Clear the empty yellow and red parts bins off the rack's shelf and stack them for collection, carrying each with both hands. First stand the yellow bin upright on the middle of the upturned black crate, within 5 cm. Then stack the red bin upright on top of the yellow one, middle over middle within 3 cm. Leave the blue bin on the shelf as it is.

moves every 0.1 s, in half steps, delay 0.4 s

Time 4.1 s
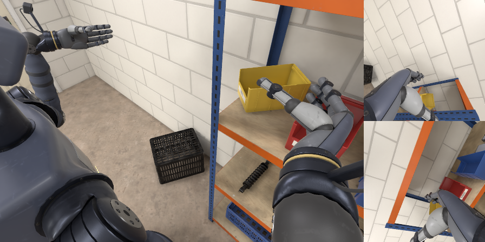C544 R542551319479485596593527525096t515488623i521606624m504606625r487607622l472604602e525628240 L425562432598488487483467407096t515512623i521394624m504394625r487393622l472396602e354638406

hold
R500504500 L500504500
R500516500e500516500 L500516500e500516500
R500532500e502532500 L500532500e500532502
R500546500e500546500 L500546500e500546498
R500552500e494554503 L500554500e503552492
R500550500e494552503 L500550500e503550494
R500544500e498546500 L500544500e502544498
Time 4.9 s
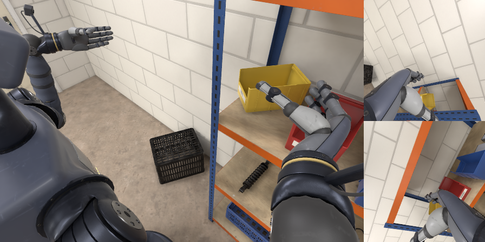C544 R542553319479485596593527525096t515488623i521606624m504606625r487607622l472604602e525630240 L425565432598488487483467407096t515512623i521394624m504394625r487393622l472396602e355639406

R500542500e500542500 L500540500e500542500
R500540500e502540500 L500540500e498540502
R500540500e502540500 L500542500e498540500
R500536500e504536498 L500538500e498538504
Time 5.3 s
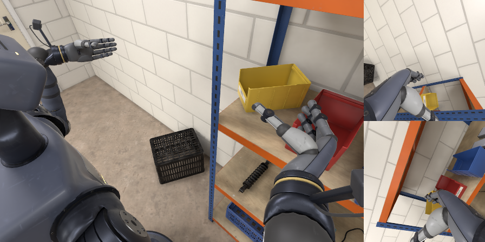C544 R542564319479485596593527525096t515488623i521606624m504606625r487607622l472604602e524641241 L425576432598488487483467407096t515512623i521394624m504394625r487393622l472396602e355650405

R500526500e510524495 L500524500e495526513
L500510500
hold
hold
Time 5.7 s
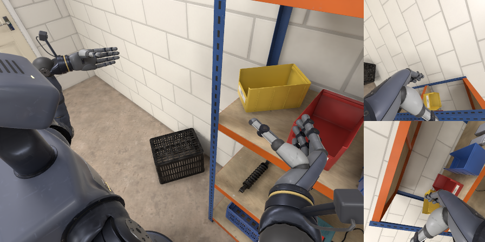C544 R542573319479485596593527525096t515488623i521606624m504606625r487607622l472604602e524650241 L425585432598488487483467407096t515512623i521394624m504394625r487393622l472396602e355659405

hold
hold
R497502508495498494500t500505501i500496501m500495500r500495500l500497502 L513516509505500510500t500495501i500504501m500505500r500505500l500503502
R494502517489498487500t500512501i500488501m500488500r500488500l500491505 L526532518508500519500t500489501i500512501m500512500r500512500l500509505
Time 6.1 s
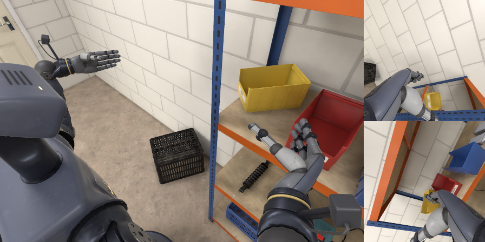C544 R542575319478485596593527525096t515488623i521606624m504606625r487607622l472604602e525653240 L425587432598488487483467407096t515512623i521394624m504394625r487393622l472396602e354663407

R490502523482498480500t500512501i500487501m500488500r500488500 L536546525510500525500t500488501i500513501m500512500r500512500
R489504529480496476500t500512500i500489500m500488500r500489500l501491504 L543554530515500531500t500488500i500511500m500512500r500512500l501509504
R485504532478494474500t500512500i500489500m500488500r500488500l501490503 L547554532517500535500t500488500i500511500m500512500r500512500l501510503
R483504534475494472500t500512500i500489500m500488500r500488500l500489502 L547552530515498535500t500488500i500511500m500512500r500512500l500511502
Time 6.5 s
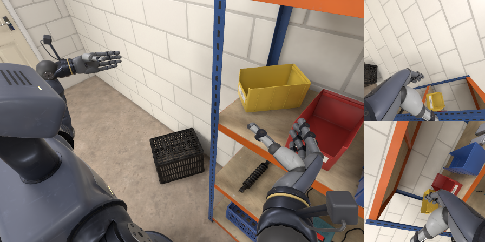C544 R542576320477488597593525525096t515491624i521602625m504603625r488603622l472602603e526652240 L427589433599493486485468407096t515509624i521398625m504397625r488397622l472398603e354662406

R483502534477494470500t500512500i500489500m500488500r500488500l500488501 L547546528515498535500t500488500i500511500m500512500r500512500l500512501
R481502534477494470500t500511500i500488500m500488500r500488500l500489500 L547542526515498535500t500489500i500512500m500512500r500512500l500511500
R479500534477494472500t500508500i500495500m500495500r500495500l500496500 L548538524515500533500t500491500i500505500m500505500r500505500l500504500
R477500534477496472500t500502500i500496500m500495500r500496500l500496500 L546534520515500531500t500498500i500504500m500504500r500504500l500504500
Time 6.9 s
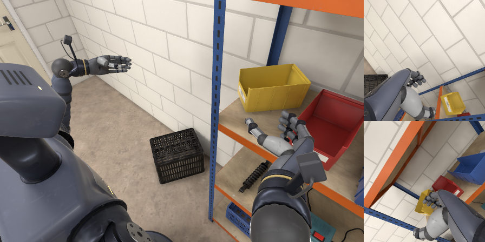C544 R539577326474508596596512525063t515508624i521585626m504586625r488586622l473588609e529644236 L436601439598517486491476403063t515492624i521415626m504414625r488414622l473412609e350659407

R477502532478496474500t500499500m500499500r500498500e504406474 L542528518515500529500t500498500
R480502528480496476500t500504499i500495499m500497499e515442509 L538522515513498527500t500497499i500505499m500503499
R480502528480496476500t500501500i500498500m500499500e536482559 L539518514510498525500t500499500i500502500m500501500
R477502536477494472500t500507499i500496499m500498500 L545518514512500525500i500499500
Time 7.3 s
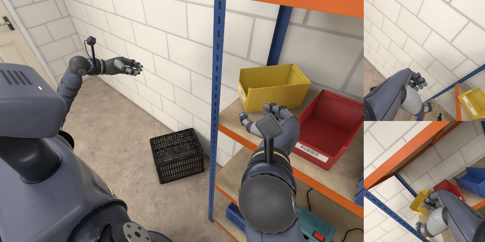C544 R535578333474528592596497528039t515520625i521574626m504574625r488575622l473577609e532628230 L445611444591540490496484401040t515481625i521426626m504426625r488425622l473423609e347648414

R474502541477492470500t500500501i500502500m500500501 L549516514513500527500i500498500
R471502539477494470500t500499500i500502500 L549512512510500525500i500499500
R467502535477494470500m500501500 L549506508510500523500t500499500
R467502535477494470500 L551504505510500521500
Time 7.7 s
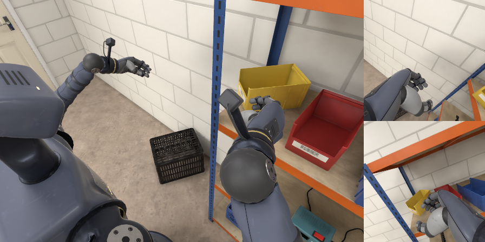C544 R530580340479550584593482533034t515522624i521570625m504572625r488573622l472575610e536615232 L455617448580560496499494400035t515478624i521429625m504428625r488427622l472425610e351637422

R469502537477494472500 L555500503510500521500
R469504537477494472500 L558498503510500519500
R467506539477494470500 L560496502508500517500
R465506537477494470500 L562494500505500516500
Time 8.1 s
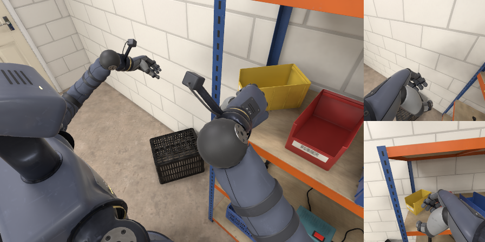C544 R525581347487565574586470541035t515522624i521572625m504572626r488573622l472575610e544612251 L464620451568573500499501400036t515479624i521428625m504428625r488427622l472425610e367635429

R465506537479492470500 L568492500505500514500
R465508539479492470500e491456559 L574490499505500512500e578476499
R465510539479494470500e488440545 L580490497505502508500e578472495
R465510539479494470500e484436542 L586488496503502506500e579474491
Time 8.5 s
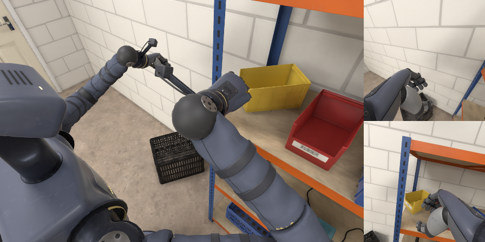C544 R519582355500579561576460551035t515522624i521572625m504572625r488573622l472575610e547604268 L476620452557582505498508400035t515478624i521428625m504428625r488427622l472425610e385633432

R466512541477492470500e480436540 L590486496e583474484
R468514541477492470500e476440542 L594486497e582472478
R470518543479492472500e473442539 L600488497498500496500
R470520543479492472500e470448543 L604486494495500492500
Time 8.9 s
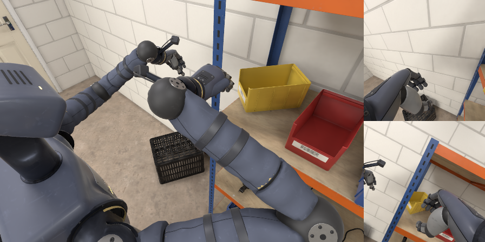C544 R512585364519587546562453563035t515522624i521572625m504572625r488573622l472575610e545593281 L494618451548587508496511401035t515478624i521428625m504428625r488427622l472425610e402627432

R472522543481492470500e468460549 L606486494493500489500
R474524545481492472500 L606488496493502485500
R476528546481492472500 L606490496490502481500
R480528548481490474500 L606492496488500477500
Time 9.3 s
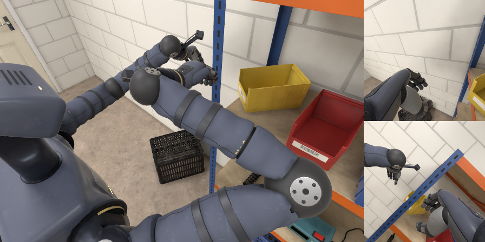C544 R505588373536587533547453574035t515522624i521572625m504572625r488573622l472575610e540580291 L515616451548587506496510401035t515478624i521428625m504428625r488427622l472425610e421621427

R484528546484490475500 L600494497485500471500
R490528543484492475500 L592498498485500469500
R493524535488494481500 L572500499487500473500e535476465
R496516524493496487500 L548500500490500479500e520478480
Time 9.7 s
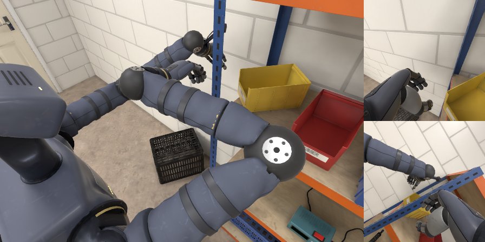C544 R501594383553582522533456584035t515522624i521572625m504572625r488573622l472575610e533573302 L539613449557582500495503400035t515478624i521428625m504428625r488427622l472425610e437615417

R497510512495496492500 L524500502e507488491
L508500501497498494500e504496496
R500500500 Le498500500
hold
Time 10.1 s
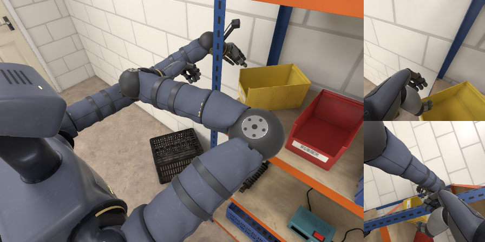C544 R500599391564575517522461590035t515522624i521572625m504572625r488573622l472575610e528571311 L558612448571570492494494400035t515478624i521428625m504428625r488427622l472425610e449609407

hold
L506518497t500497500i500503500m500503500r500503500l500502500
L512538495498498498500t500495500i500505500m500505500r500505500l500504500e500508502
L516554495t500495500i500505500m500505500r500505500l500504500e500508502
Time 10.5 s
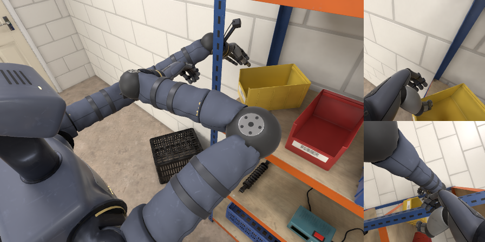C544 R499600392566573516519462591035t515522624i521572625m504572625r488573622l472575610e527571313 L560612448574567491495493400035t515478624i521428625m504428625r488427622l472425610e450607406

L516556499500498500500t500495500i500505500m500505500r500505500l500504500e504508496
L514550499t500496500i500505500m500505500r500505500l500505500e505504493
L510536499t500496500i500506500m500505500r500505500l500505500e504500496
L502518500t500496500i500506500m500505500r500505500l500506500
